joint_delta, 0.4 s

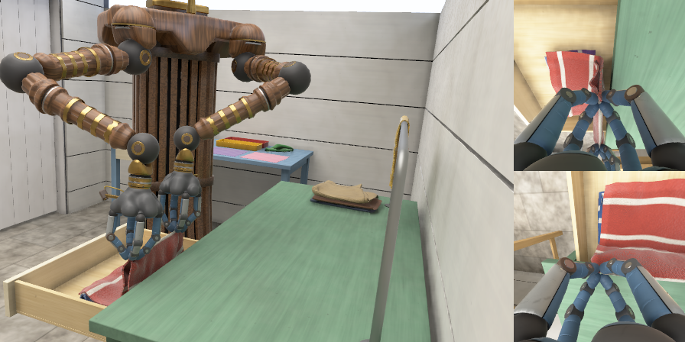R joints 62 83 -116 105 64 -69 -32, 639 -400 870, 11 -13 -99, 12 99 -12, 8, tips 0 -14 176, 14 0 176, -2 14 175, -9 0 174. L joints -4 88 -121 99 72 -55 15, 499 -223 870, 11 -13 -98, 12 99 -12, 11, tips 0 18 176, 13 -2 174, 1 -13 176, -11 2 174. Torso joints 416. Base. Camera 1642 -675 1343, -82 53 -22, 53 85 7

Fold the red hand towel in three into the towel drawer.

R536488484519466529501493t500503498i492501496m501493496r505500497 L463494486491475487540489t500495497i495503498m499508495r505498497
